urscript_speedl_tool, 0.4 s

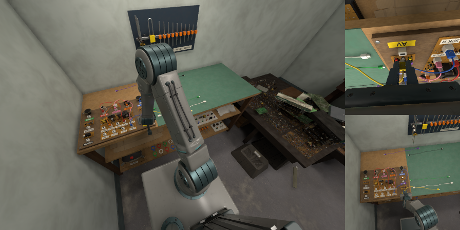R -193 678 501, -25 79 56, -92 -1 -39, 13. Base. Camera 745, 0 78 62, 100 0 0

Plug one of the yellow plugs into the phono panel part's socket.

speedl(in_tool([0.020, 0.005, 0.018, 0.00, 0.01, -0.03]), a=5)
rq_move(255)
set_base([0.000, 0.000, 0.000])
